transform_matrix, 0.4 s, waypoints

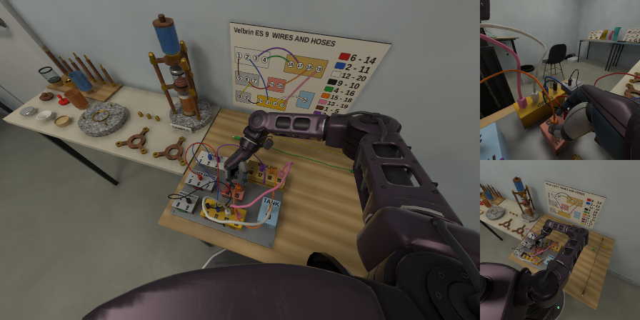R 353 -21 73, -63 -8 -77, -12 99 0, 9, tips 12 24 105, 13 55 105, 5 36 62, -8 34 55, -18 33 49. Base. Head -5 57. Camera 121 -8 578, 54 -4 -84, -8 -100 0
matrix: -0.763 -0.121 -0.635 0.353 -0.092 0.993 -0.078 -0.021 0.639 -0.001 -0.769 0.073; gripper: 0.009; thumb: 0.012 0.024 0.105; index: 0.013 0.055 0.105; middle: 0.005 0.036 0.062; ring: -0.008 0.034 0.055; little: -0.018 0.033 0.049
base: 0.000 0.000 0.000
head: -0.084 0.999

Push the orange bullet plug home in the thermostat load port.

matrix: -0.762 -0.121 -0.636 0.351 -0.092 0.993 -0.079 -0.021 0.640 -0.001 -0.768 0.085; gripper: 0.000; thumb: 0.013 0.032 0.105; index: 0.014 0.046 0.106; ring: -0.009 0.034 0.055; little: -0.018 0.033 0.050
head: -0.086 0.999
